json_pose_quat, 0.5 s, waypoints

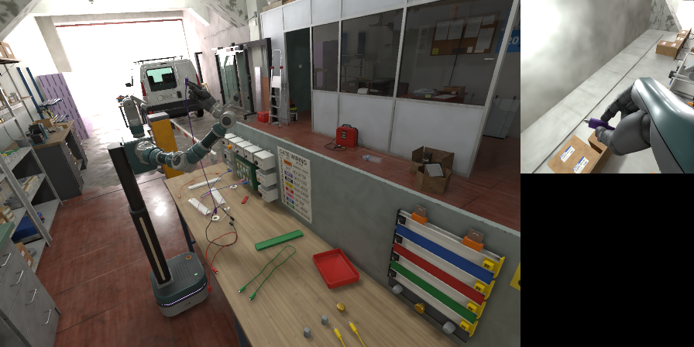R 283 -566 1669, -74 -17 66, 6 95 31, 0, tips 16 36 124, 16 59 125, 7 45 63, -10 43 56, -22 42 51. Base. Camera 1 -1700 1763, 40 81 -44, 86 -49 -11
{"arm": {"position": [0.283, -0.566, 1.669], "rotation": [0.905, 0.133, -0.392, -0.092], "gripper": 0.000, "thumb": [0.016, 0.036, 0.124], "index": [0.016, 0.059, 0.125], "middle": [0.007, 0.045, 0.063], "ring": [-0.010, 0.043, 0.056], "little": [-0.022, 0.042, 0.051]}, "base": [0.000, 0.000, 0.000]}

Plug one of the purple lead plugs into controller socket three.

{"arm": {"position": [0.301, -0.522, 1.666], "rotation": [0.894, -0.007, -0.332, -0.300], "thumb": [0.019, 0.053, 0.117], "index": [0.019, 0.041, 0.118], "ring": [-0.011, 0.043, 0.056]}}
